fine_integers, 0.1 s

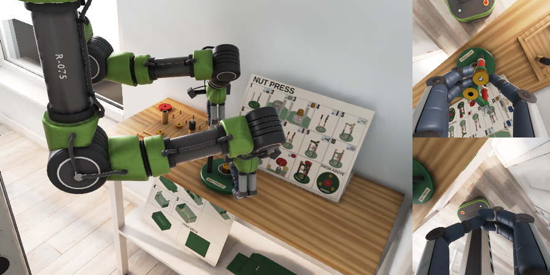R 422 -256 177, 0 0 -100, -28 -96 0, 0, tips 0 -4 128, 12 4 130, -12 5 130. L 514 9 199, 0 -1 -100, 32 95 -1, 27, tips 0 22 145, 12 -21 146, -12 -22 147. Base. Camera -32 -770 770, 47 69 -55, 85 -52 7
42219,-25562,17679,-31051,4500,-54,0,0,-420,12815,1151,376,13044,-1151,535,13038,51413,869,19903,5017,30974,-127,2655,0,2234,14521,1151,-2106,14612,-1152,-2155,14654,0,0,0

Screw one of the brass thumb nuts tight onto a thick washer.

42202,-25552,17687,-31046,4500,-45,0,0,-381,12808,1151,357,12960,-1151,482,13005,51459,931,20019,2033,31320,22,2637,0,2230,14516,1151,-2135,14608,-1151,-2141,14646,-5,13,2
